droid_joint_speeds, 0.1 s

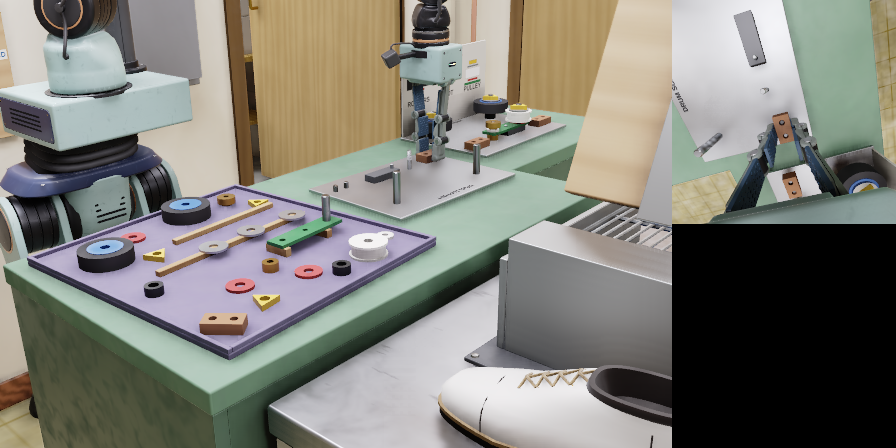R joints -37 52 11 76 -12 53 -37, 464 416 32, 0 0 -100, -100 4 0, 25. Torso joints 427. Base. Camera 1318 -659 417, -67 65 -36, 71 71 -4

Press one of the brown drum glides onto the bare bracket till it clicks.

[0.00, 0.00, 0.00, 0.00, 0.00, 0.00, 0.00, 0.75, 0.000, 0.000, 0.000, 0.00]
